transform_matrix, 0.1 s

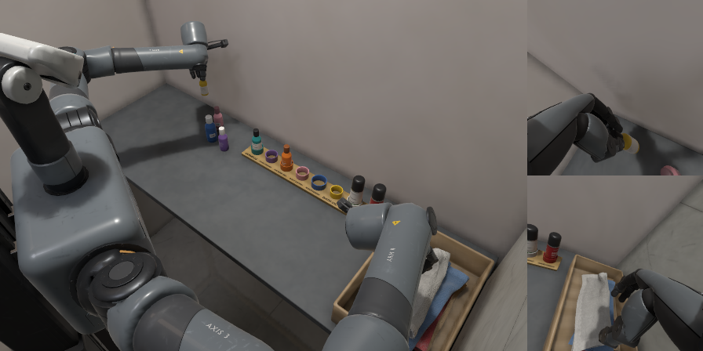R 567 -260 207, -1 -2 -100, 99 -11 -1, 58, tips 17 9 124, 27 84 125, 6 84 125, -16 84 121. L 480 641 199, -1 1 -100, -17 -99 0, 8, tips 17 -34 123, 24 -57 125, 6 -59 125, -13 -52 121. Base. Camera 150 -534 933, 29 63 -72, 89 -46 -4
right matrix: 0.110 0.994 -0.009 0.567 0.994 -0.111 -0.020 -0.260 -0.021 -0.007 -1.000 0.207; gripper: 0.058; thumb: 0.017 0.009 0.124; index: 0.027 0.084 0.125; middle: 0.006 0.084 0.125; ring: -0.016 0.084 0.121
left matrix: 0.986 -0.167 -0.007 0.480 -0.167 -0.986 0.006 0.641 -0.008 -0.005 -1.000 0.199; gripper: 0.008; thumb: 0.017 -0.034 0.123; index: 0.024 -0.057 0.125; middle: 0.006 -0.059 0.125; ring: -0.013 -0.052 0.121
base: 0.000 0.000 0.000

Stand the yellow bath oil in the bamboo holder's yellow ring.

right matrix: 0.110 0.994 -0.009 0.567 0.994 -0.111 -0.020 -0.259 -0.021 -0.007 -1.000 0.207; thumb: 0.017 0.010 0.124; index: 0.027 0.083 0.125
left matrix: 0.974 -0.227 -0.007 0.484 -0.227 -0.974 0.006 0.624 -0.008 -0.004 -1.000 0.201; gripper: 0.000; thumb: 0.019 -0.046 0.119; index: 0.023 -0.049 0.122; middle: 0.006 -0.054 0.123
